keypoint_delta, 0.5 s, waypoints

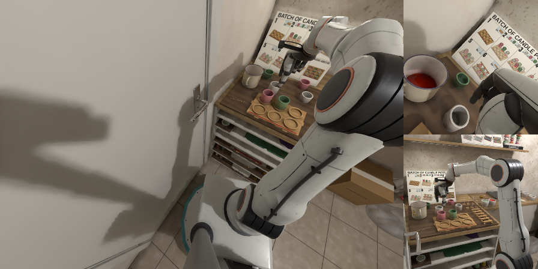R 424 464 629, 0 100 -1, 34 1 94, 47, tips 21 19 177, 21 113 178, 9 62 105, -14 57 93, -30 56 84. Camera 578, 0 86 51, 100 0 0

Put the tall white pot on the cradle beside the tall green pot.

R500513510498501500502499509t500500500i500500500m500500500r500500500l501500500
